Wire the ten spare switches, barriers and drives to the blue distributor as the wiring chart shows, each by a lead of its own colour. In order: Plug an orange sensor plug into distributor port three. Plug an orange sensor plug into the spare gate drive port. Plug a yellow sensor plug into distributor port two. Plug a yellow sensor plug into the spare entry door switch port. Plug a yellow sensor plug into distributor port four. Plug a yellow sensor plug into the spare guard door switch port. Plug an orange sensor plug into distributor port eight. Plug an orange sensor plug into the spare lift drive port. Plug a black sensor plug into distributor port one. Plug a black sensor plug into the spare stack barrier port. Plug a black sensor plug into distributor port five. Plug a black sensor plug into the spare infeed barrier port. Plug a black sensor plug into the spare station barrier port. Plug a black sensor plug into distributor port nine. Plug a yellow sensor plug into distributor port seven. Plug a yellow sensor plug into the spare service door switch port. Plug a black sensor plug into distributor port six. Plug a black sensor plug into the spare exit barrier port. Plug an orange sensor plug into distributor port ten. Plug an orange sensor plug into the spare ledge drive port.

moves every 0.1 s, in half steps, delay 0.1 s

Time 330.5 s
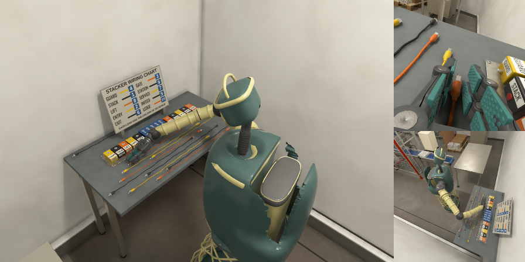C539 R395832587440537429424500565022e541767640

hold
hold
hold
hold
R506482505
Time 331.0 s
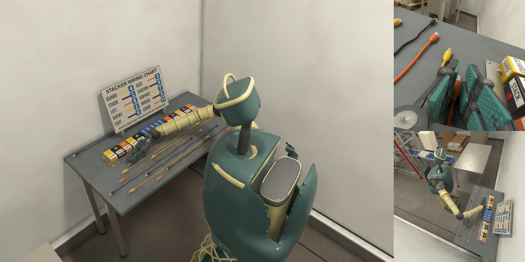C539 R395832587440537429424500565014e541767640

R513464515
R524440530504500498500
R531426540508496497500e535442519
R531426557521490495500e527426518
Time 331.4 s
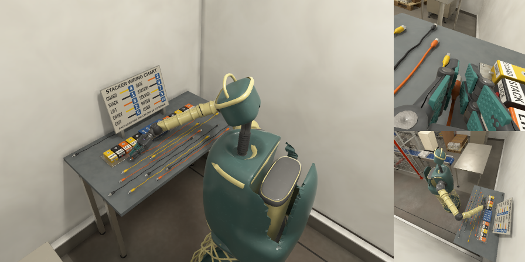C539 R399822592440539430424499565014e545761643

R529436568535484492500e512408514
R525446576545480487500e497398509
R523452577550478484500
R524456580555476483500
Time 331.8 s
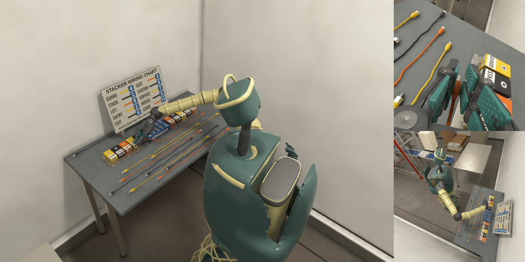C539 R405810607451560437416488553014e548742646

R522454581556476484500
R521456580556478484500e483410489
R522456581556478484500e481420488
R522458581556476484500e480420484
